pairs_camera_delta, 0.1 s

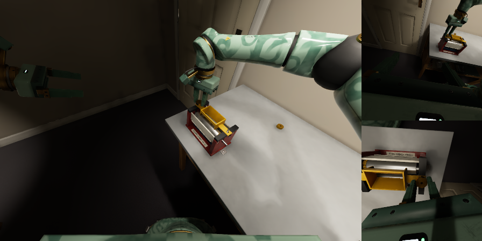R 81 -83 517, 0 65 76, -75 -51 43, 28. L -353 -124 412, 77 -7 63, 52 66 -55, 110. Base. Head 0 50. Camera 486, 0 -64 -77

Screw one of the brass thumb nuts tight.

R: position x=+0 y=+0 z=-1 rotation rx=+0.0 ry=+19.3 rz=+23.0 grip=-27 | L: position x=+0 y=+0 z=+0 | base forward=+0 left=+0 turn_left=+0.0 | head pan=+0.0 tilt=-0.1
